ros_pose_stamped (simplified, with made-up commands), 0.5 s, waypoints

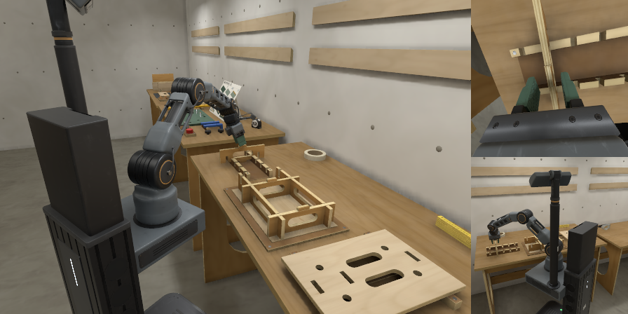R 651 105 115, 30 -18 -94, -52 -86 0, 40. Base. Camera -435 -729 563, 73 58 -36, 62 -78 0
pose: {position: {x: 0.6508, y: 0.1049, z: 0.1153}, orientation: {x: 0.948, y: -0.265, z: 0.173, w: 0.049}}
gripper: {position: 0.0397}
base: {forward: 0.0000, left: 0.0000, turn_left: 0.000}

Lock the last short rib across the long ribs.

pose: {position: {x: 0.6642, y: 0.0962, z: 0.0728}, orientation: {x: 0.948, y: -0.264, z: 0.173, w: 0.049}}
gripper: {position: 0.0000}
base: {forward: 0.0003, left: 0.0000, turn_left: 0.000}
